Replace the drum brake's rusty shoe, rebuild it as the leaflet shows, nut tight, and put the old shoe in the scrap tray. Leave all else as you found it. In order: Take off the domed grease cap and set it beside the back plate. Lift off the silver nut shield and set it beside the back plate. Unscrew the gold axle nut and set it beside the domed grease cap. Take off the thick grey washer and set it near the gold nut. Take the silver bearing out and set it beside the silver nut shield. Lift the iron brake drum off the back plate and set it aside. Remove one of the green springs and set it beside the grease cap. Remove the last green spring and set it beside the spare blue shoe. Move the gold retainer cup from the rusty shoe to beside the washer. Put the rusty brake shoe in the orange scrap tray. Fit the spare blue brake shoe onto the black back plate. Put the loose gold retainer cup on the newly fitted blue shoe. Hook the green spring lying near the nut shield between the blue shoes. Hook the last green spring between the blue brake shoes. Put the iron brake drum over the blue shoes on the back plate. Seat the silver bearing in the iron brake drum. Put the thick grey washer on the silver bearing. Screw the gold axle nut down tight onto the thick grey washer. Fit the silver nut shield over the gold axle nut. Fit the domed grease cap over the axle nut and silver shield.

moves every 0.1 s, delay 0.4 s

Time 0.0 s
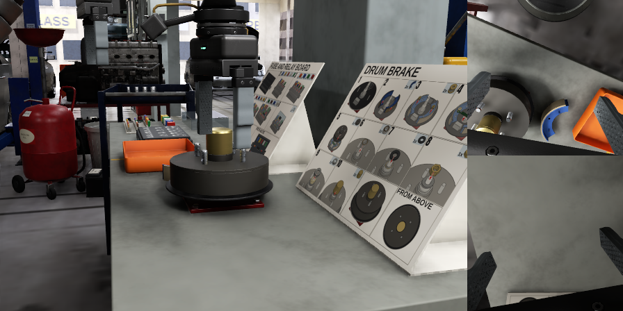C512 R494529398500600500458500591110e479450339 L434506466500600500458500591110e410427525

hold
R500498500 L500498500
R500493500e500493500 L500493500e500493500
R500486500e500486500 L500486500e500486500
R500479500e500479500 L500479500e500479500
R499474500e499476500 L499474500e498476500
R499471500e498475500 L499471500e497474500
R500473500e499476500 L500473500e498476500
R500478500e500478500 L500478500e501478500
R500478500e500477500 L500478500e500478500
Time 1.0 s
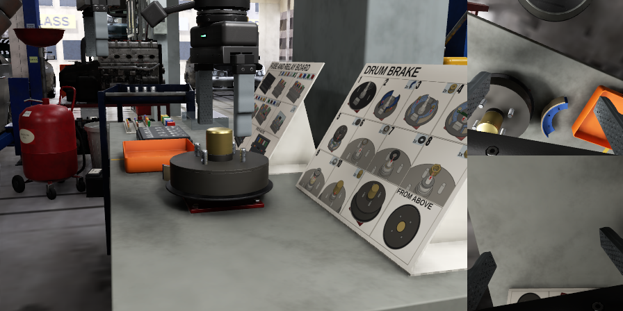C512 R494524398500600500458500591110e479445339 L434501466500600500458500591110e410422525

R500479500e500478500 L500479500e500478500
R500478500e500478500 L500478500e500478500
R499478500e501478500 L499478500e501478500
R500476501e500477500 L499477500e500477500
R500478501e500477500 L500478500e500477500
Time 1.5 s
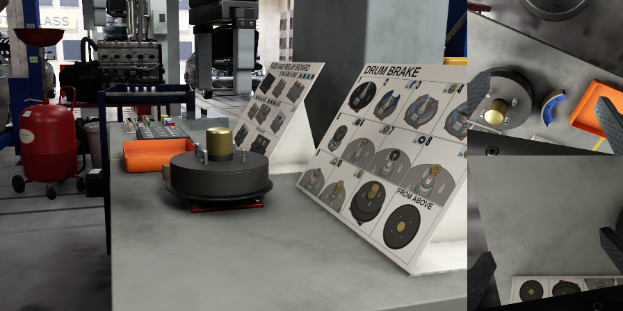C512 R494512398500600500458500591110e478434339 L434488466500600500457500591110e409411525

R500478500e500478500 L500478500e500478500
R500478500e500478500 L500478500e500478500
R500479500e501479500 L500479500e501479501
R499484500e502481500 L500484500e503481501
R499491500e502487500 L500491501e504488501
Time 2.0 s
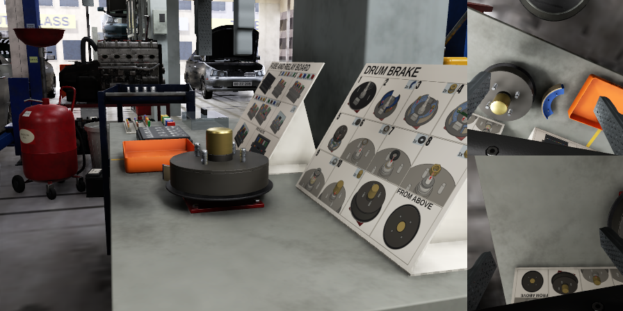C512 R494501398500600500458500591110e478423339 L434477466500600500458500591110e409400525

hold
hold
L500499500
hold
hold
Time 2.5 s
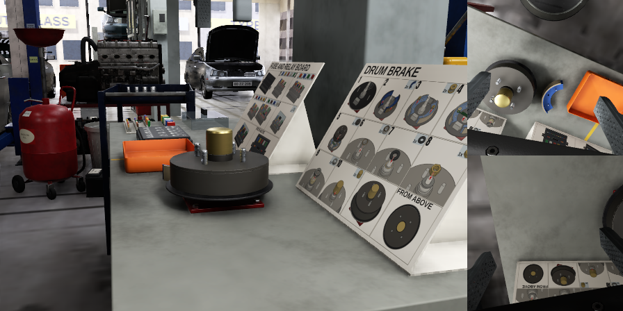C512 R494492398500600500458500591110e479413339 L434469466500600500458500591110e410390525

R500499500 B501500498
B504500487
B509500469
R501500499 L501500499 B514499453
R502501497 B516499449
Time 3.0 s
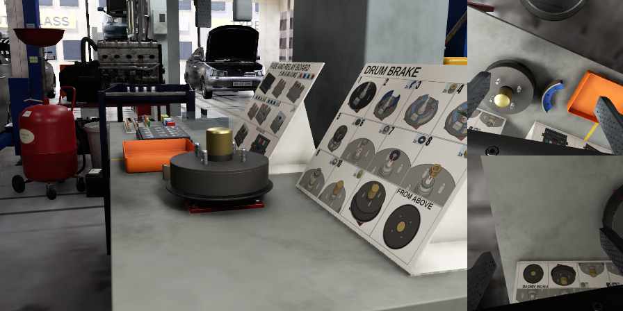C512 R494492398500600500458500591110e479413339 L434469466500600500458500591110e410390525

B514499456
B508500474
hold
R496497504
hold
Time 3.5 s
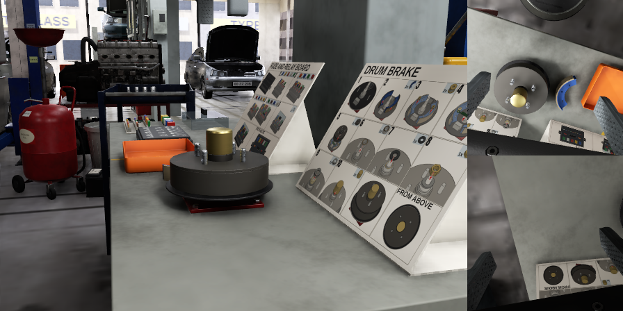C512 R494492385500600500469500595110e472413328 L443469459500600500468500595110e426390521

hold
hold
hold
hold
hold
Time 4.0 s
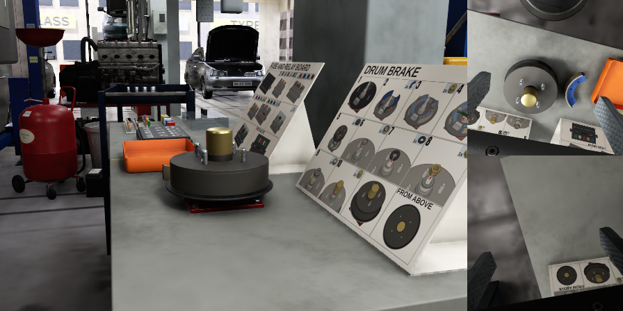C512 R493492380500600500473500596110e469413324 L445469457500600500473500596110e432390518

hold
hold
hold
R500498500500500500470 L501498499500499500460
R500497501500498500500e496493502 L501497500500496500460
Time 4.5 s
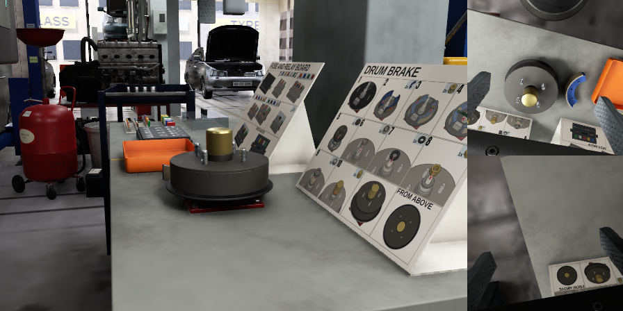C512 R493492379500600500473500596110e469413324 L446469456500600500473500596110e432390518

R499501504500490500500e497490505 L504501502500484500460e494495499
R499507506500481500500e501494506 L509508503500470500465e499498499
R499513508500475500500e507501507 L515515505500455500500e508507500
R501518508500473500500e509506507 L519520505500446500500e517516501
R501520508500472500500e510507507 L521523505500441500500e520520502
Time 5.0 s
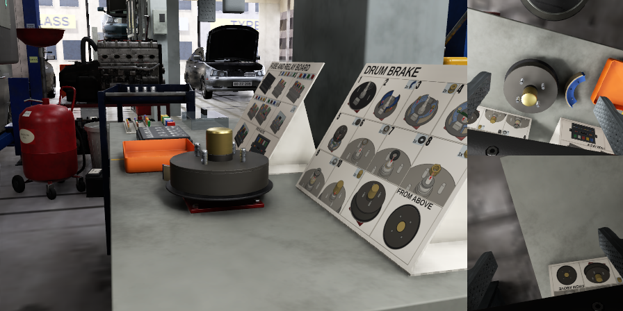C512 R493492379500600500472500596100e469412324 L446468456500600500471500596103e431390518

R501520509500472500500e511507508 L521523504500441500500e519520501
R499519509500472500500 L519523505500441499500e512513499
R498519509500471500500 L519524505500440499500e511512499
R499519509501471500500e513514506 L519524505500439499500e513515500
R499521509501472500500 L520524504500439500500e517521501
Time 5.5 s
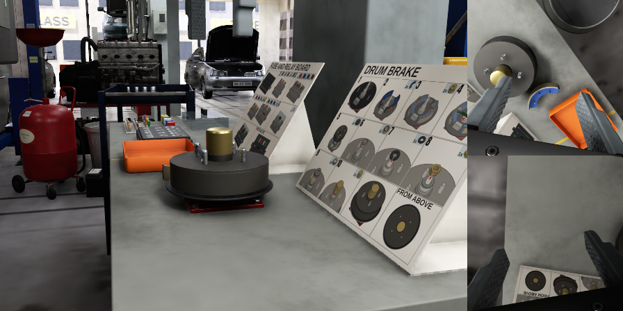C512 R493498383500600500437500578080e471412328 L453475458499600500414499551068e436394518

R500522509500472500500 L521525505500440500500e517523501
R500522508500472500500 L521525505500440500500e512516499
R500521509500472500500 L520524505500440499500e511514498
R499521509500472500500 L519523505500440499500e512518499
R499521508500473499500 L519524504500440499500e515524501
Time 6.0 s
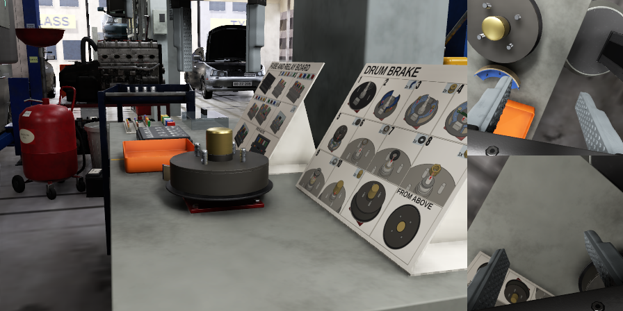C512 R493508387500600500408500540080e477418331 L462487460500600500411500454068e443402518

R500521508500475500500 L520525505500440500500e514524500
R500518506500481500500 L520526505500439500500e510517497
R500514504500488500500 L520526505500439500500e510518497
R499508502 L519525505500440499500e511522499
R499504500501498500500 L519525504500440499500e512526499
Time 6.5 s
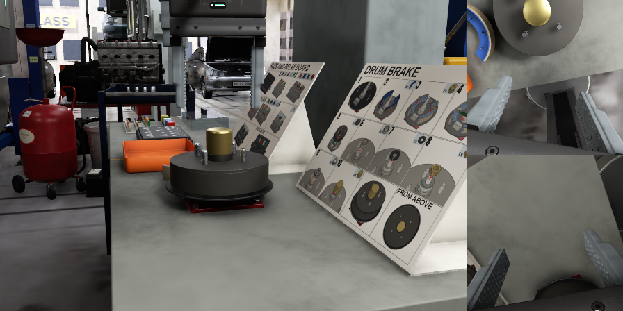C512 R493519391500600500400500493080e483423337 L472499462500600500492500400068e449412518

L519526505500440500500e510521495
L520526505500441500500e509521496
L518523504500447500500e509522497
L514520503500457499500
L509515503500469499500
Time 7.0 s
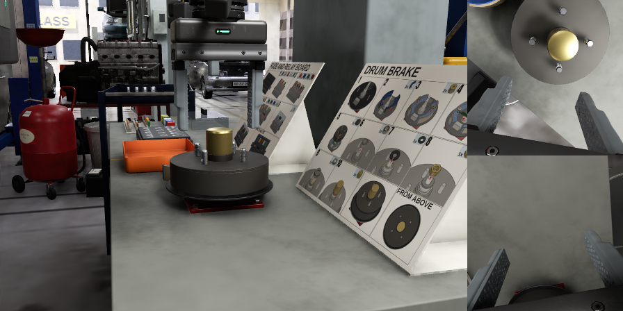C512 R493525393500600500403500474080e486426340 L482512465500600500581500441068e455422517

L505512502500481499500
L502507501500491500500
L501504500
hold
hold
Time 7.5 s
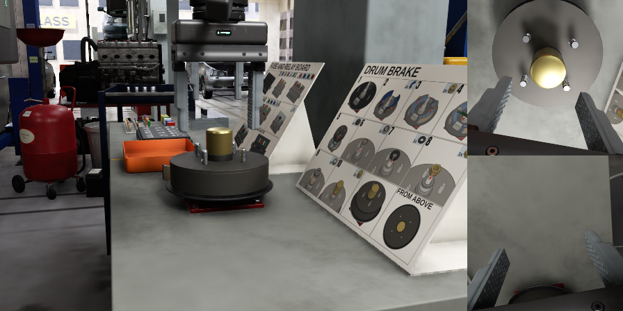C512 R493525393500600500403500474080e486427339 L490523467500600500598500518068e459433516

hold
L500503500
L500507500
L499518500
L499528500
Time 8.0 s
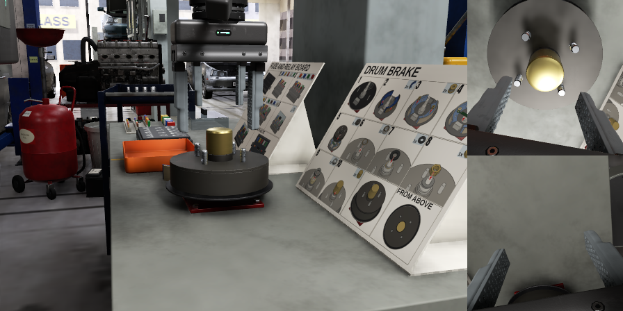C512 R493525393500600500403500474080e486427339 L491525467500600500597500526068e460435516

L499535500
L500534501
L500527501
L500518500
L500509500
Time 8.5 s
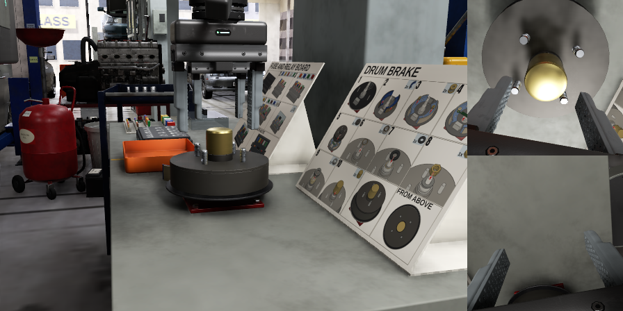C512 R493525393500600500403500474080e486427339 L491533467500600500597500526068e461439515

L500504500
L500501500
hold
L500500500500500500460
L500500500500500500460
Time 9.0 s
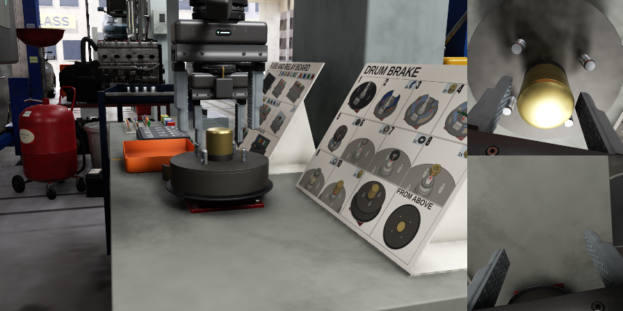C512 R493525393500600500403500474080e486427339 L491543467500600500597500526068e462448515

L499500500500500500460
hold
L500500500500500500460
L499500500500500500490
L499500500500500500490
L499500500500500500490
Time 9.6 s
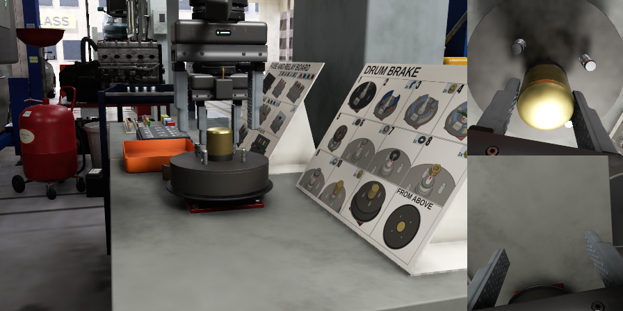C512 R493525393500600500403500474080e486427339 L491543467500600500597500526051e462448515

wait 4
L499497500e499493500
L499492500e499491499
L499478500
L499467500
L500463501
L497469502
L489483506
